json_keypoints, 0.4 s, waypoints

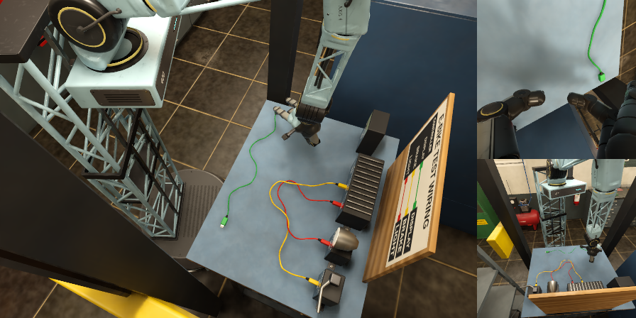R 574 107 82, 3 36 -93, -60 75 27, 37, tips 0 -31 158, 30 125 157, 0 29 160, -30 125 157. Base. Camera 409 -576 1038, -7 50 -86, 100 4 -5
{"arm": {"points": [570.4, 63.6, 193.3, 591.2, 85.6, 73.8, 557.2, 128.6, 89.4], "thumb": [0.0, -31.4, 157.7], "index": [30.3, 125.0, 156.7], "middle": [0.0, 28.9, 160.2], "ring": [-30.3, 124.9, 156.8]}, "base": [0.0, 0.0, 0.000]}

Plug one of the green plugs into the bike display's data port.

{"arm": {"points": [488.7, 181.1, 157.7, 528.0, 220.6, 47.6, 476.7, 246.1, 53.5], "thumb": [0.0, -31.8, 158.1], "index": [30.3, 124.9, 156.7], "middle": [0.0, 28.6, 160.4], "ring": [-30.3, 124.8, 156.9]}}
